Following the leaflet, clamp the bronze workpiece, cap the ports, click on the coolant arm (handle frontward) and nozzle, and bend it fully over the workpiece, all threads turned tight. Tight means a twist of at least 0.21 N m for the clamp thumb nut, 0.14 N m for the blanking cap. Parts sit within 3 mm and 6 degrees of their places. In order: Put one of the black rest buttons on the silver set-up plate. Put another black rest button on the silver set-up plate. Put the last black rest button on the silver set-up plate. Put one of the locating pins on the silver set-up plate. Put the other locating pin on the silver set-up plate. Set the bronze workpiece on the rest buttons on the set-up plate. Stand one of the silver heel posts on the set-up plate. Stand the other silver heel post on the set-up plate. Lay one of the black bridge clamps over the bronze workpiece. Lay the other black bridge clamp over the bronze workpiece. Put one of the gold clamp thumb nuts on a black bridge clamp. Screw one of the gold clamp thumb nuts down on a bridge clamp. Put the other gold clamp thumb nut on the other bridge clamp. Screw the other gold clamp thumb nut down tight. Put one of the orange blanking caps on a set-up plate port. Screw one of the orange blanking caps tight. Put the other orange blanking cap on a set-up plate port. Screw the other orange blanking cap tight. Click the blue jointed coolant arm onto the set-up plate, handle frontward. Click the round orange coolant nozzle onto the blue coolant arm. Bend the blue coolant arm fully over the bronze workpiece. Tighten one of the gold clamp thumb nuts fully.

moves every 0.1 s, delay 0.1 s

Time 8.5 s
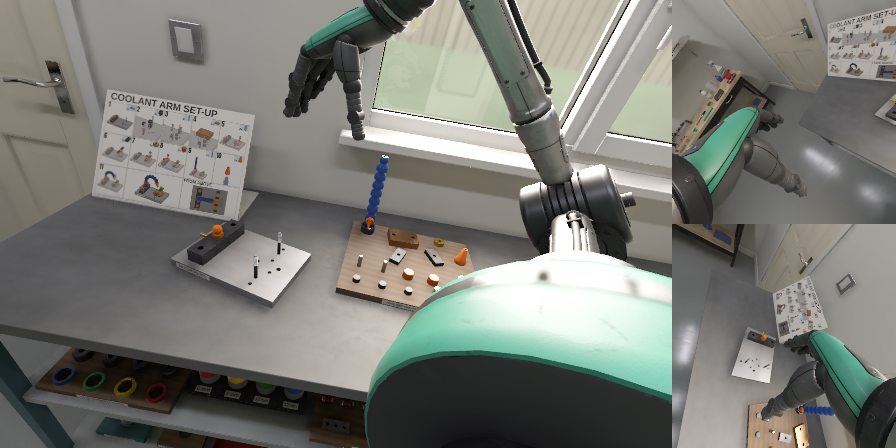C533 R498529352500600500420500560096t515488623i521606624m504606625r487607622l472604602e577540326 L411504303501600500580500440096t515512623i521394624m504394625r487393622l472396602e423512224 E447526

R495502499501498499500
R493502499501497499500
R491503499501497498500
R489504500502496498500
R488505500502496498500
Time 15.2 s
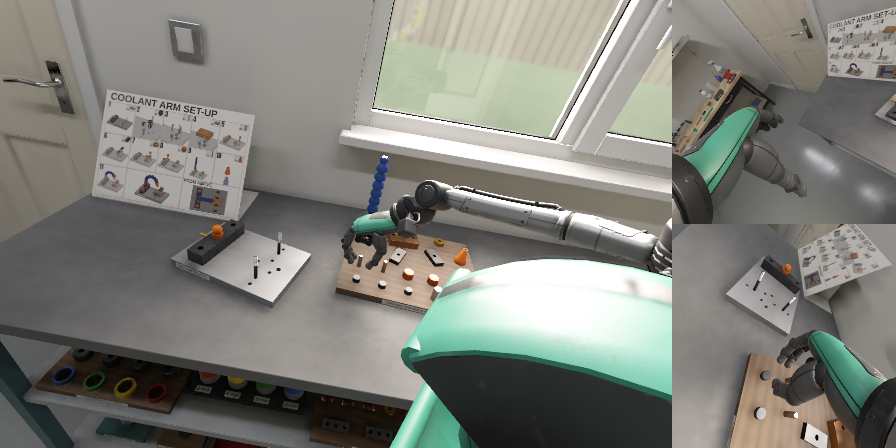C533 R528608376500600500412500547027t516526623i523568625m506569624r490540565l479539559e599540303 L410504303501600500580500440096t515512623i521394624m504394625r487393622l472396602e423512224 E447526

hold
R500501499t500499501i500499500m500499501
R499505497t500505500i500496500m500496500
R498510495501500501500e502504497
R498514495t500506500i500496500m500495500
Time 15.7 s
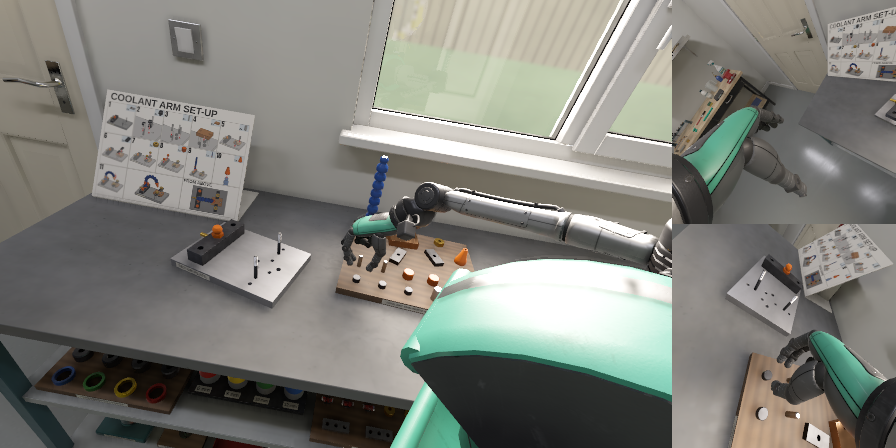C533 R528609376500600500412500547026t515526624i523567625m506568625r490540566l479539560e599540303 L410504303501600500580500440096t515512623i521394624m504394625r487393622l472396602e423512224 E447526

R499516496t500504500i500496500m500496500
R500516498t500504500i500496500m500496500
R500513499t500504500i500496500m500496500
R500509500t500504500i500496500m500496500
R500506500t500504500i500495500m500496500
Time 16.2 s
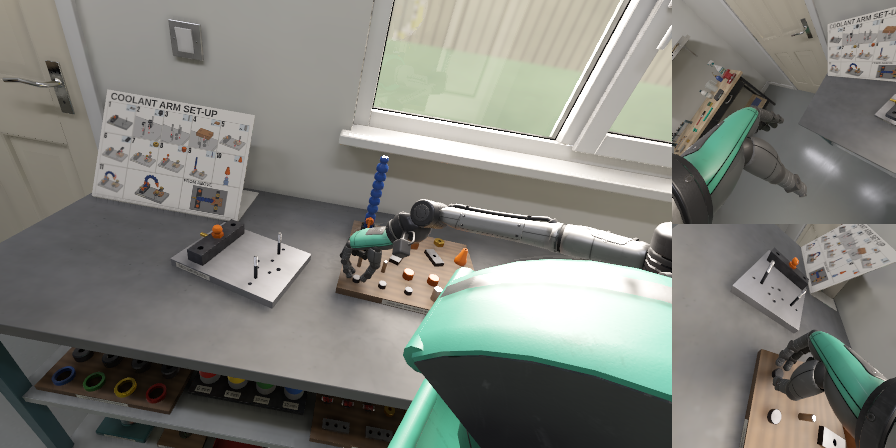C533 R527617374499600500412499547014t515533624i523562625m506562625r490540566l479539560e599541303 L410504303501600500580500440096t515512623i521394624m504394625r487393622l472396602e423512224 E447526

Rt500499500i500495500m500496500
Rt500502499i500499500m501500500
Rt500507498i500499499m500499499r500500499l500500499
Rt501512497i499498499m500498499r500500497l501500497
Ri499497499m500497499
